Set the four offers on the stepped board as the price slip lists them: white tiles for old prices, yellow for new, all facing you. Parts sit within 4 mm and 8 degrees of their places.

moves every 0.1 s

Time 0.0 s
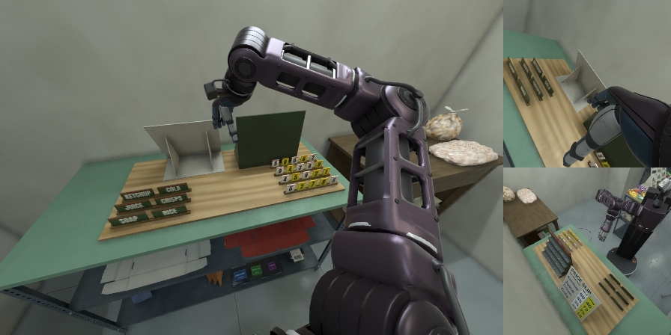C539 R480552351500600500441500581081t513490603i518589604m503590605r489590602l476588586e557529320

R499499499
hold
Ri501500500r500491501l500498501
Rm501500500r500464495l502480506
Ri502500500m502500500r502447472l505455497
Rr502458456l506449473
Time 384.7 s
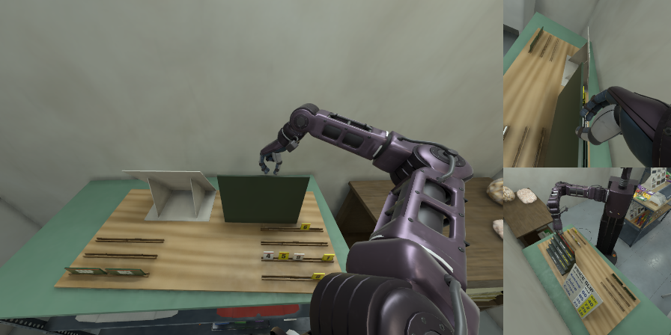C539 R514590352510599488411514544017t512525604i520555605m506554605r491534555l482533550e582553308

R507530454498463502500
R508534460497463501500
R509538466497463499500
R510541470498462498500
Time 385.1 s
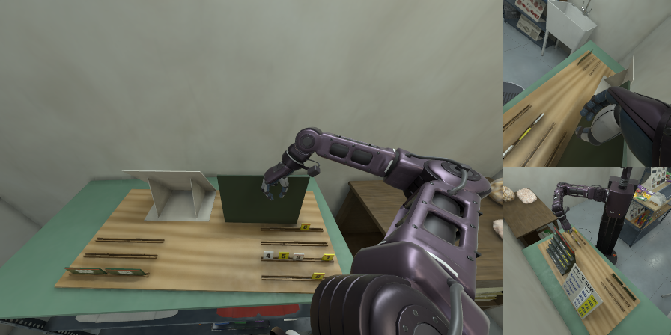C539 R518602337514599492401513496018t512524604i519555605m506555605r491534555l482533550e587557303

R511542474499463499500
R512541478500463499500
R512539480501463500500
R512537481501463500500
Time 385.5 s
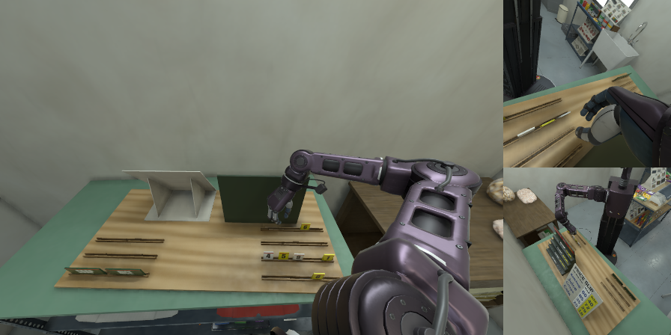C539 R523619328517599500416515448018t512524604i519555605m506555605r491534555l482533550e585558305

R513535482501463501500
R513533483501463502500
R513531484501463504500
R513530484500463504500
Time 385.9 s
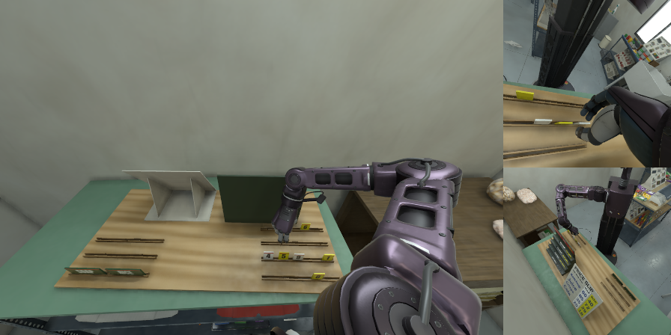C539 R528632322512599509451514414018t512524604i519555605m506555605r491534555l482533550e583559308

R513529486499465504500
R511527487499469504500
R509524490499476503500
R506521493499484502500
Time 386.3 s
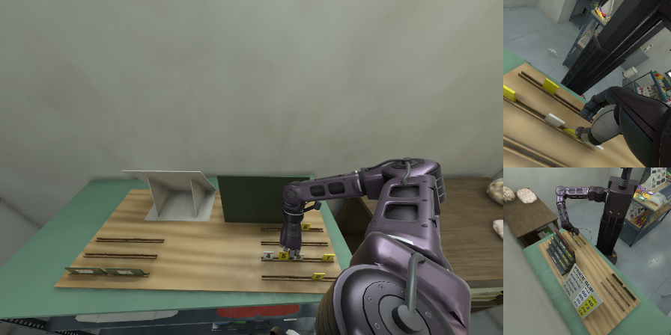C539 R532643317502599511490511401018t512524604i519555605m506555605r491534555l482533550e579561311

R503515496499491501500
hold
hold
hold
hold
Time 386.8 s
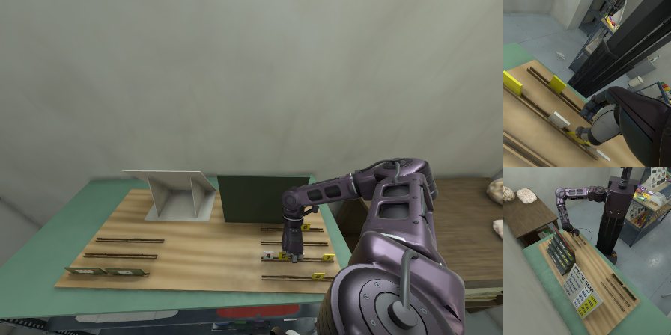C539 R533647316500599510497510401018t512524604i519555605m506555605r491534555l482533550e578562312

hold
R499500500
R499500501
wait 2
R499500499
hold
B499499500
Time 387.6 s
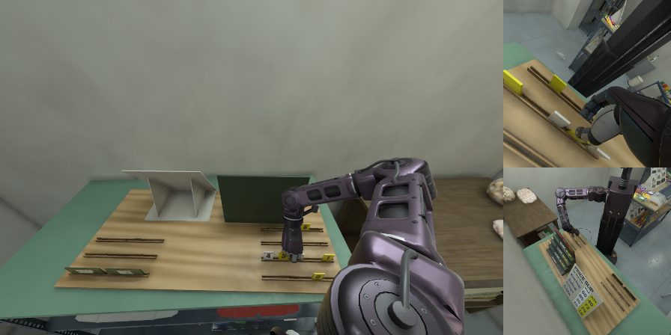C539 R533647316500599510497510401018t512524604i519555605m506555605r491534555l482533550e577562313

B494492500
B486480501
B477467501
B470459501
